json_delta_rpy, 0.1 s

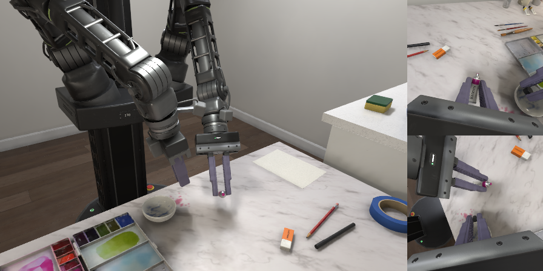R 573 -122 108, -2 29 -96, 98 -18 -8, 12. L 623 -38 64, 58 -31 -76, -52 -85 -5, 20. Camera 1062 -446 512, -70 55 -44, 61 79 3

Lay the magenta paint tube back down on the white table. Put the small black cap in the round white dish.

{"right": {"position": {"x": -4.8, "y": -7.4, "z": -3.1}, "rotation": {"roll": -1.8, "pitch": -0.6, "yaw": -0.4}, "grip": 0.06}, "left": {"position": {"x": 2.4, "y": -2.0, "z": -1.2}, "rotation": {"roll": 0.9, "pitch": 2.7, "yaw": 2.6}, "grip": 0.13}}
